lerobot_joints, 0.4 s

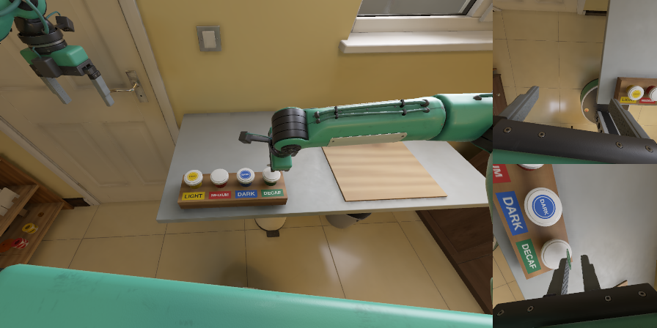R joints 96 28 -100 120 66 -79 -2, 531 -39 139, 41 6 -91, 90 12 42, 20. L joints 115 69 -97 97 -79 105 -151, 544 465 310, 0 0 -100, 0 -100 0, 110. Torso joints 653. Base. Camera 133 9 581, 65 6 -76, 9 -100 0
{"right_j1.pos": 96.1, "right_j2.pos": 27.7, "right_j3.pos": -100.4, "right_j4.pos": 120.0, "right_j5.pos": 65.7, "right_j6.pos": -79.0, "right_j7.pos": -1.6, "right_grip.pos": 18, "left_j1.pos": 115.1, "left_j2.pos": 69.0, "left_j3.pos": -97.0, "left_j4.pos": 96.6, "left_j5.pos": -79.1, "left_j6.pos": 105.2, "left_j7.pos": -151.4, "left_grip.pos": 100, "t1.pos": 653.4, "forward.pos": 0.0, "left.pos": 0.0, "turn_left.pos": 0.0}

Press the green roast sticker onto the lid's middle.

{"right_j1.pos": 94.9, "right_j2.pos": 27.5, "right_j3.pos": -100.7, "right_j4.pos": 119.0, "right_j5.pos": 67.0, "right_j6.pos": -78.6, "right_j7.pos": -2.5, "right_grip.pos": 18, "left_j1.pos": 115.1, "left_j2.pos": 69.0, "left_j3.pos": -97.0, "left_j4.pos": 96.6, "left_j5.pos": -79.1, "left_j6.pos": 105.2, "left_j7.pos": -151.4, "left_grip.pos": 100, "t1.pos": 653.5, "forward.pos": 0.0, "left.pos": 0.0, "turn_left.pos": 0.0}
